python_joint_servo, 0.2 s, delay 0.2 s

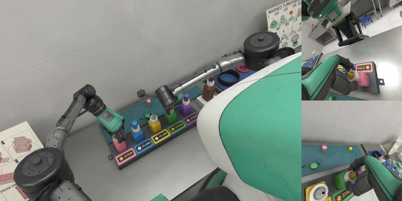R joints 96 26 -108 104 58 -96 130, 481 -92 126, 0 0 -100, 66 -75 0, 31, tips 15 24 124, 24 70 125, 6 70 125, -10 43 56, -22 42 51. L joints 90 32 -101 63 123 -97 -123, 483 177 127, 0 0 -100, 89 46 0, 31, tips 15 -24 124, 24 -69 125, 6 -70 125, -10 -43 56, -22 -41 51. Torso joints 285. Base. Camera 45 194 776, 61 -27 -74, -50 -86 -10
right.servo_j([1.676, 0.450, -1.893, 1.813, 1.012, -1.677, 2.271])
right.gripper.move(0.031)
right.move_thumb(0.015, 0.024, 0.124)
right.move_index(0.024, 0.070, 0.125)
right.move_middle(0.006, 0.070, 0.125)
right.move_ring(-0.010, 0.043, 0.056)
right.move_little(-0.022, 0.042, 0.051)
left.servo_j([1.568, 0.560, -1.755, 1.104, 2.152, -1.691, -2.154])
left.gripper.move(0.031)
left.move_thumb(0.015, -0.024, 0.124)
left.move_index(0.024, -0.069, 0.125)
left.move_middle(0.006, -0.070, 0.125)
left.move_ring(-0.010, -0.043, 0.056)
left.move_little(-0.022, -0.041, 0.051)
torso.move(0.285)
base.move(0.000, 0.000, 0.000)

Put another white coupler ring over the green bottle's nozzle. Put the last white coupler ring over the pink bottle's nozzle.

right.servo_j([1.800, 0.758, -2.043, 2.049, 0.798, -1.030, 1.489])
right.gripper.move(0.041)
right.move_thumb(0.014, 0.019, 0.124)
right.move_index(0.024, 0.074, 0.125)
right.move_middle(0.006, 0.075, 0.125)
right.move_ring(-0.010, 0.041, 0.060)
right.move_little(-0.022, 0.040, 0.054)
left.servo_j([1.587, 0.913, -1.771, 1.511, 2.194, -1.092, -1.344])
left.gripper.move(0.043)
left.move_thumb(0.016, -0.018, 0.124)
left.move_index(0.023, -0.076, 0.126)
left.move_middle(0.006, -0.076, 0.125)
left.move_ring(-0.010, -0.040, 0.060)
left.move_little(-0.022, -0.041, 0.054)
